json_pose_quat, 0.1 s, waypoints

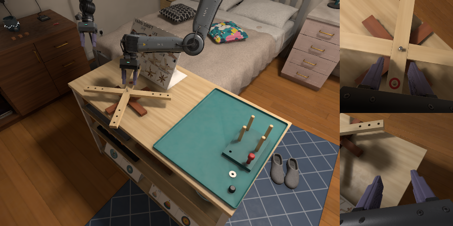R 386 -363 186, 49 37 -79, 60 -80 0, 56. L 407 -2 104, 42 26 -87, 52 -85 0, 49. Base. Camera 948 739 825, -52 -44 -74, -64 76 0
{"right": {"position": [0.386, -0.363, 0.186], "rotation": [0.103, -0.897, -0.301, -0.308], "gripper": 0.056}, "left": {"position": [0.407, -0.002, 0.104], "rotation": [0.070, -0.930, -0.263, -0.248], "gripper": 0.049}, "base": [0.000, 0.000, 0.000]}

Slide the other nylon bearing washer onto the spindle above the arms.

{"right": {"position": [0.387, -0.363, 0.186], "rotation": [0.104, -0.896, -0.305, -0.307]}, "left": {"position": [0.406, 0.042, 0.121], "rotation": [0.071, -0.930, -0.263, -0.246]}}
